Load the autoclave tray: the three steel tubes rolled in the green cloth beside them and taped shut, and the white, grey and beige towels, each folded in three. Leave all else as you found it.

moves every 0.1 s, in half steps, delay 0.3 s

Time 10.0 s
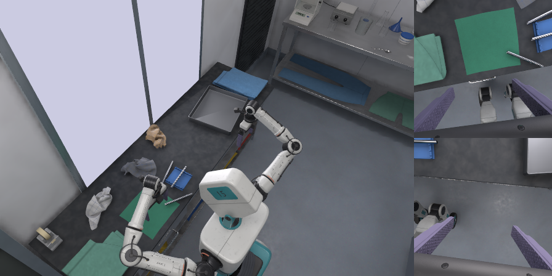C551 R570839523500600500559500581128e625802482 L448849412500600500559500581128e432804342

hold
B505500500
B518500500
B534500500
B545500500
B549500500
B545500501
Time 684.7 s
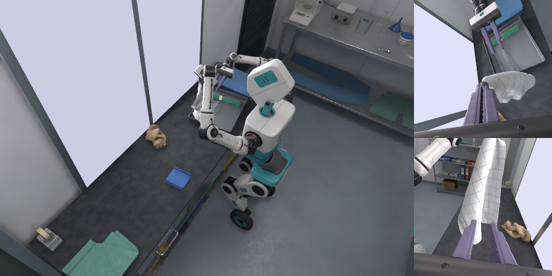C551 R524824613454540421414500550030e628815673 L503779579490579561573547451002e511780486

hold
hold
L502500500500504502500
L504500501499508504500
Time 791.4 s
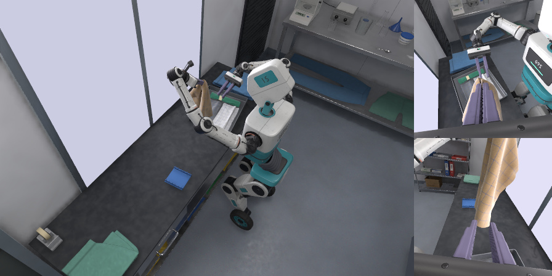C551 R536836611441541431424500565027e649814673 L503779579555564554570500429003e505786502

hold
hold
hold
hold
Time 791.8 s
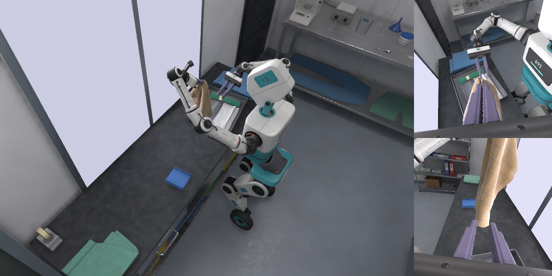C551 R536836611441541431424500565027e649814673 L503779579555564554570500429003e505786502

hold
hold
hold
hold
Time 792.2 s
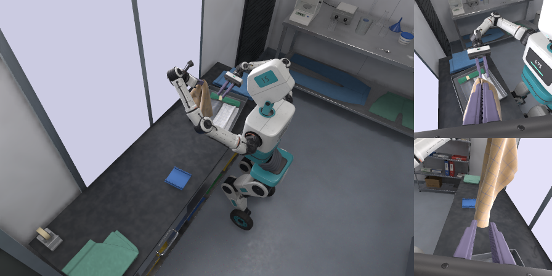C551 R536836611441541431424500565027e649814673 L503779579555564554570500429003e505786502

hold
hold
hold
hold
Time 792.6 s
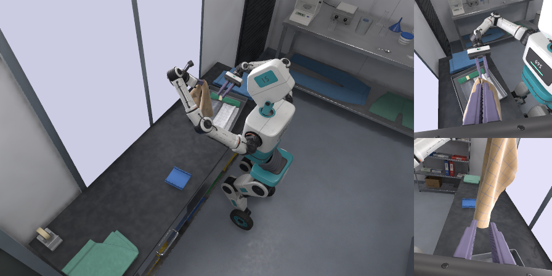C551 R536836611441541431424500565027e649814673 L503779579555564554570500429003e505786502

hold
hold
hold
hold
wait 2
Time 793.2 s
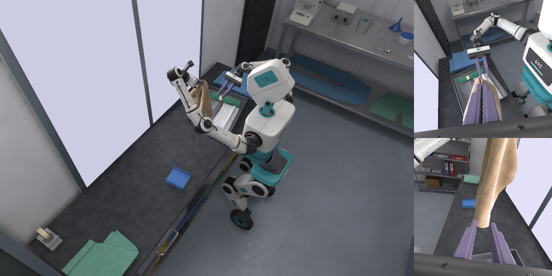C551 R536836611441541431424500565027e649814673 L503779579555564554570500429003e505786502

hold
hold
hold
hold
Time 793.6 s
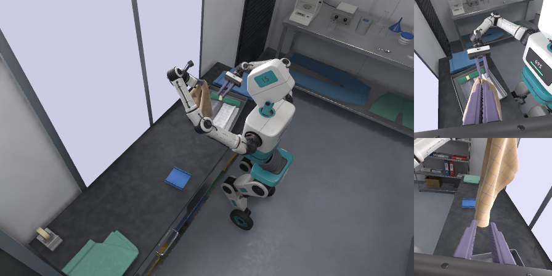C551 R536836611441541431424500565027e649814673 L503779579555564554570500429003e505786502

L500502498495496495500
L498504498491490490500
L498506500490488488500
L498506498488486486500
L500506498487484484500
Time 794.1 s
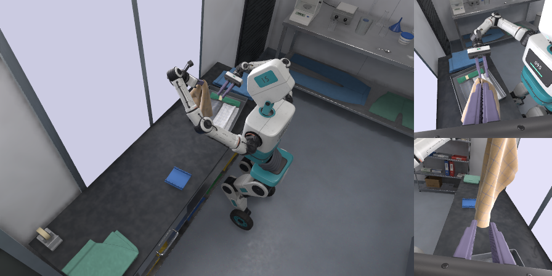C551 R536836611441541431424500565027e649814673 L503779579555564554571498430003e505786502

L500506498487484484500
L498506498485484483500
L498506498483482481500
L498508498483480479500e491514492
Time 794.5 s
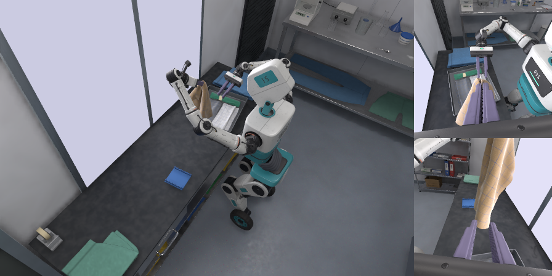C551 R536836611441541431424500565027e649814673 L503781578556563555578483440003e504787500

L498508498483478479500
L498508498483478479500
L498508498481480479500
L498508498481480479500e493514495
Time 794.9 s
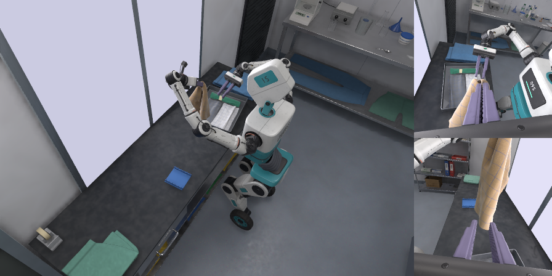C551 R536836611441541431424500565027e649814673 L502782578557561555582464455003e503789499

L496508497481478479500
L496508497481478479500
L498508498481480479500
L498508498481480479500
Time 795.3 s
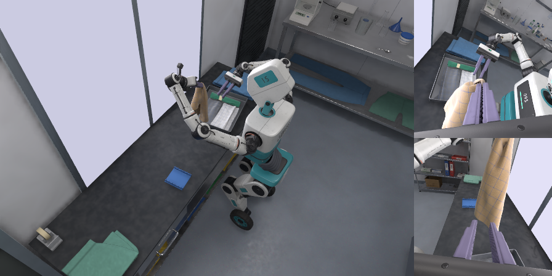C551 R536836611441541431424500565027e649814673 L502784578558559556580446474002e502792497

L498506498483480481500e493514493
L498506498483482481500
L498506498481482479500
L498508498481480479500
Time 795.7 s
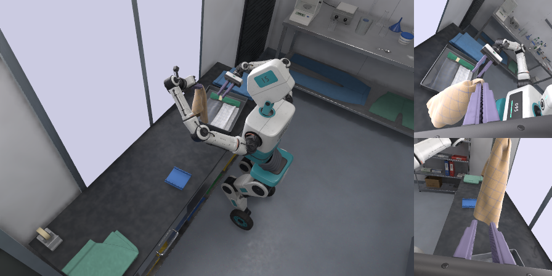C551 R536836611441541431424500565027e649814673 L501786577558558557572431495002e501793494

L498508498481480481500
L498508498481480479500
L498508498479482478500
L499508496479482478500e497510495
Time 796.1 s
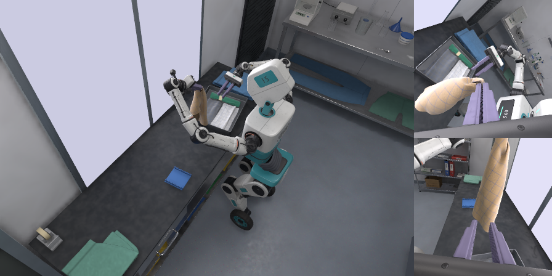C551 R536836611441541431424500565027e649814673 L501788577559556558560422515002e500796493

L498506498479480478500
L498506498479480478500
L498506498481480479500
L498506498481480479500e495512493
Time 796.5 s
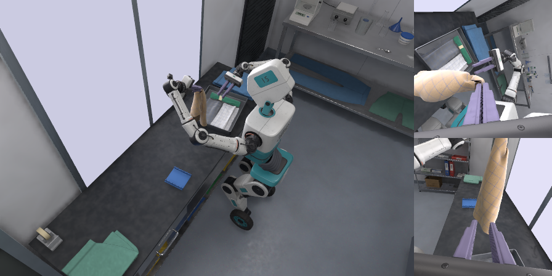C551 R536836611441541431424500565027e649814673 L501789576559555559543417535002e500797491

L497506495479482478500
L498506498479482478500
L498504498481482479500
L500504498481484481500
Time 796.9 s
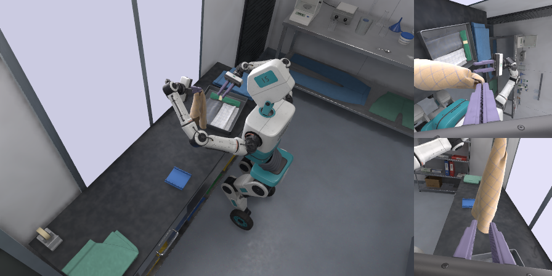C551 R536836611441541431424500565027e649814673 L500791575560554560522418552002e499799489

L500504498481484481500e496510501
R500500500 L500502500481484481500
L498502498481484481500
L498502498481482481500
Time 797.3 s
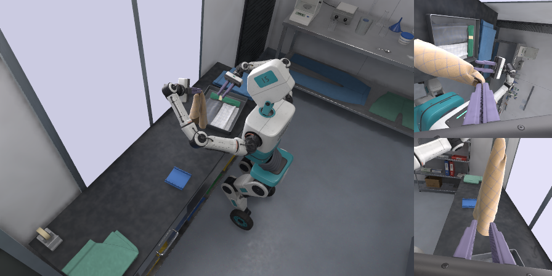C551 R536836611441541431424500565027e649814673 L500792575560553559502425566002e499800488

L498502498481482481500
L498502500481482479500
L498502500479482478500e496508501
L498502498479482478500
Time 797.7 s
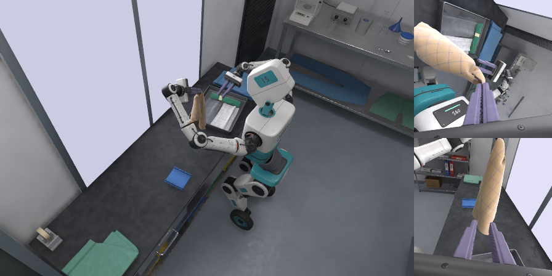C551 R536836611441541431424500565027e649814673 L500792575560552560482436575002e499801488

L500502500479484478500
L500500500479484480500
L500500500481484481500
L500500498481484481500e498508500
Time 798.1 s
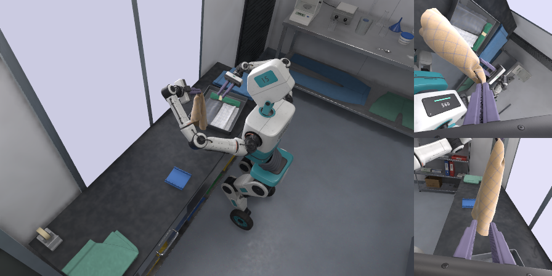C551 R536836611441541431424500565027e649814673 L500793574561551560462452579002e498802487

L498502498481484481500
L498502500483484483500
L500500500485486483500
L500500498485488483500
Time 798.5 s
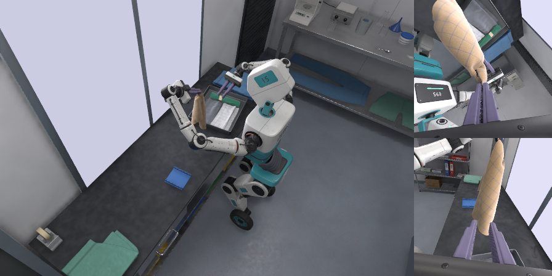C551 R536836611441541431424500565027e649814673 L500793574562551560446471579002e498802487

L498500500486488485500
L498500500488490488500
L500500500490490490500
L500500500491492492500e498508500
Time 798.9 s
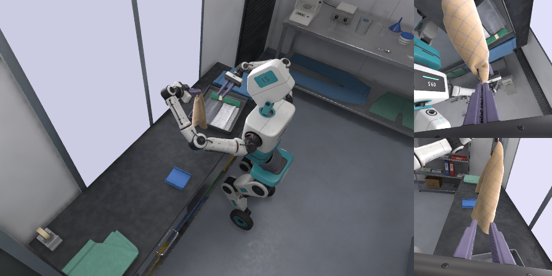C551 R536836611441541431424500565027e649814673 L499793574562550560436488576002e498802487

L500500500493494493500
L500502500
hold
hold
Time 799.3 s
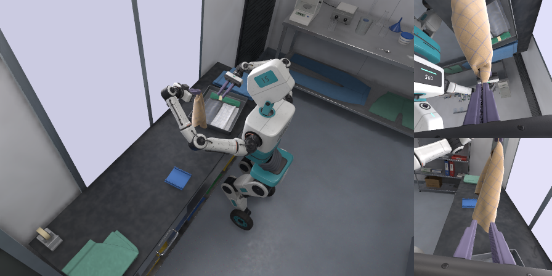C551 R536836611441541431424500565027e649814673 L499793574561550561430498572002e498803487

hold
hold
hold
hold
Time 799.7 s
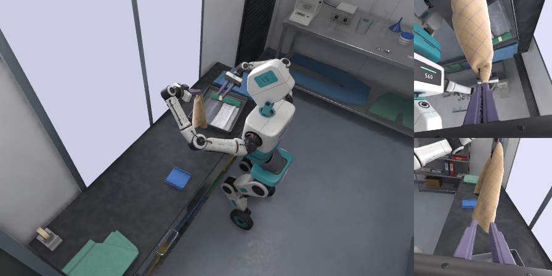C551 R536836611441541431424500565027e649814673 L499793574562550561430500571002e498803487

hold
hold
hold
hold
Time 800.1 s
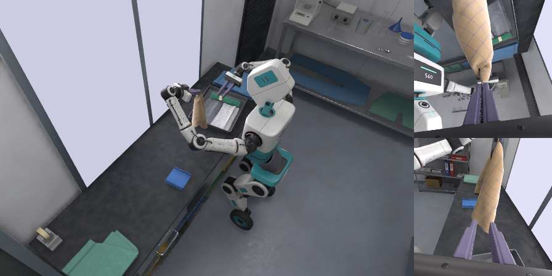C551 R536836611441541431424500565027e649814673 L499793574562550561430500571002e498803487

hold
hold
hold
hold
hold
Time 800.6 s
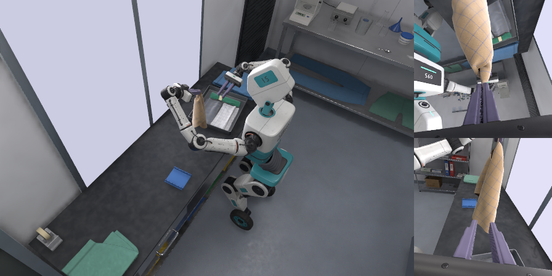C551 R536836611441541431424500565027e649814673 L499793574562550561430500571002e498803487

hold
hold
hold
hold
hold
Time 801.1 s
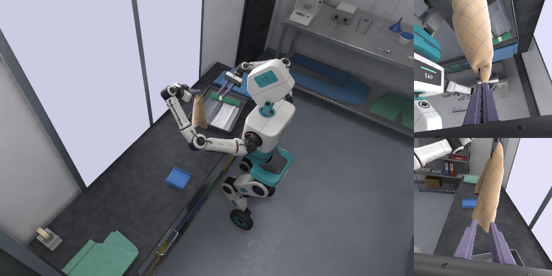C551 R536836611441541431424500565027e649814673 L499793574562550561430500571002e498803487

hold
hold
hold
hold
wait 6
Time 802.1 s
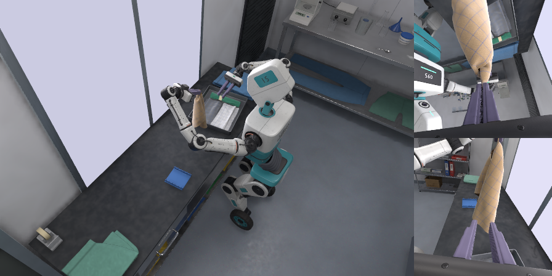C551 R536836611441541431424500565027e649814673 L499793574562550561430500571002e498803487

L497498504505494497500
L495494507509488493500e495526479
L492492509514484490500e495538471
L492494511516482489500e493542470
L490492512518480489500e498546463
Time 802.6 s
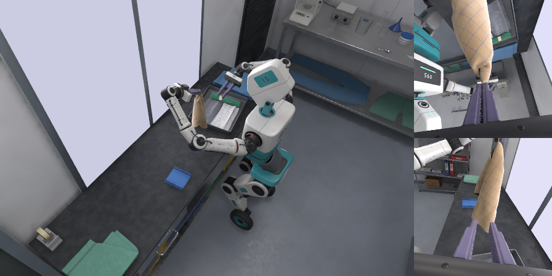C551 R536836611441541431424500565027e649814673 L499793574561549563429499570002e498804486

L490490512520478489500e500544462
L488490512520478487500e505544458
L487490514520478487500e507540461
L487490514520476487500e511530457
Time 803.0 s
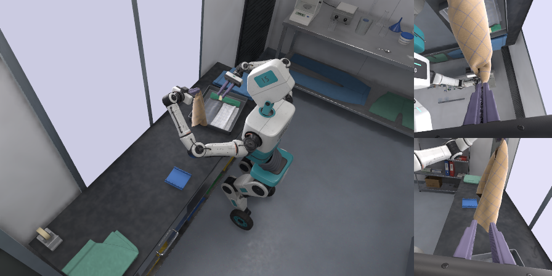C551 R536836611441541431424500565027e649814673 L497791577555536575420497560002e497813479

L487490514520476487500
L486490512522476488500
L484490511520476487500
L486488512520478489500
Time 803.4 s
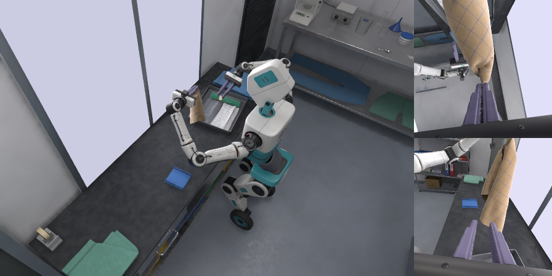C551 R536836611441541431424500565027e649814673 L495789580543520588410497544002e499821470

L488488512518478491500
L486490512517478493500
L486492512517478495500
L485492514517476497500
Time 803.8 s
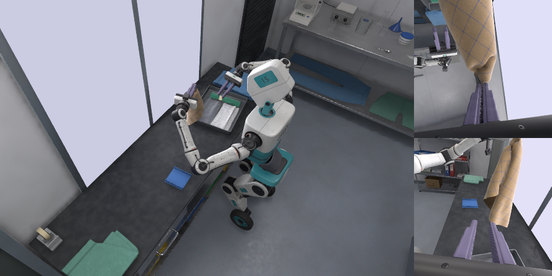C551 R536836611441541431424500565027e649814673 L492787582528502596404499528002e503826461

L485490516519474497500
L485488518518474499500
L485488516518474501500
L488490512516478501500
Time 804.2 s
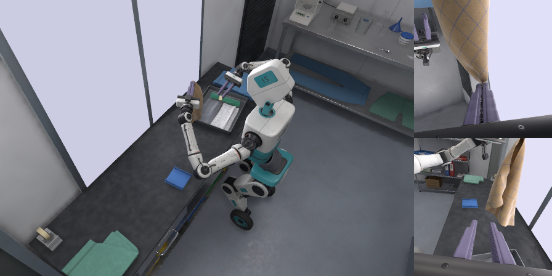C551 R536836611441541431424500565027e649814673 L488785585511489599401500511002e506828457

L492490511514482500500
L492492509514482502500
L492490509514482502500
L490490509514480502500
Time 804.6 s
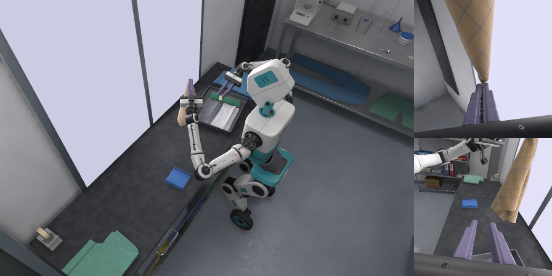C551 R536836611441541431424500565027e649814673 L486783588493476597400500493002e507827455

L486496510512478502500
L486496510512480502500
L490496509510484502500
L495496507508488501500
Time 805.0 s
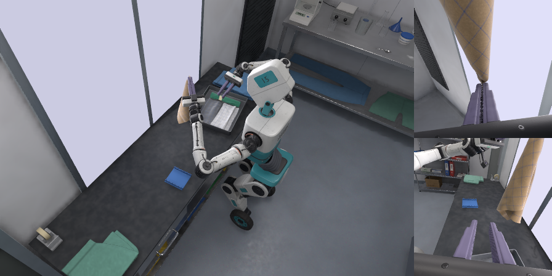C551 R536836611441541431424500565027e649814673 L484780590481465592402500479002e507818455

hold
L498500502502498500500
hold
L500500500
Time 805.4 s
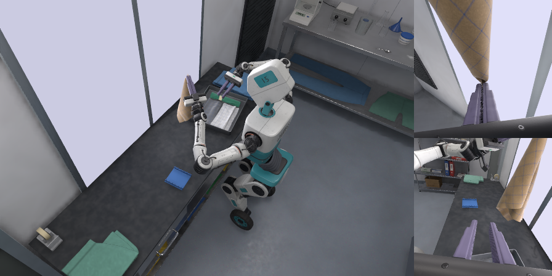C551 R536836611441541431424500565027e649814673 L482779592470458586406500467002e506814459

hold
hold
hold
hold
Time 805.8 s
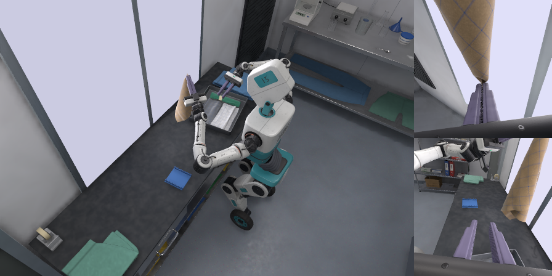C551 R536836611441541431424500565027e649814673 L482779592469457585406500466002e505814460

hold
hold
hold
hold
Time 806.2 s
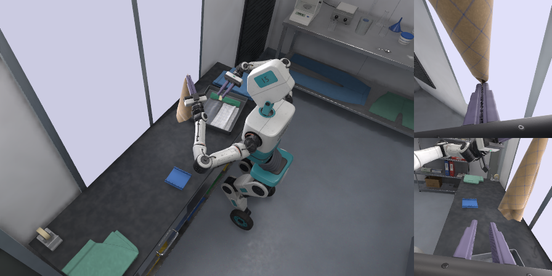C551 R536836611441541431424500565027e649814673 L482779592470457585406500466002e505814460

hold
hold
hold
hold
